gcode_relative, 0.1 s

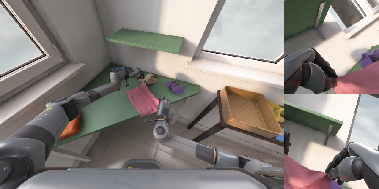R 495 -121 900, 83 -2 -56, 51 -39 77, 0, tips 16 49 123, 24 55 126, 6 50 125, -13 48 121. L 724 -2 900, 30 -53 -79, -47 63 -61, 0, tips 15 -43 123, 24 -51 125, 6 -51 127, -13 -47 121. Base. Head 0 50. Camera 127 0 1406, 64 0 -77, 0 -100 0

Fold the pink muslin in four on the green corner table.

T1 G91 G1 X-2.8 Y5.8 Z0.1 A-0.4 B0.0 C0.7 S0.0
T2 G91 G1 X-4.1 Y8.1 Z-0.8
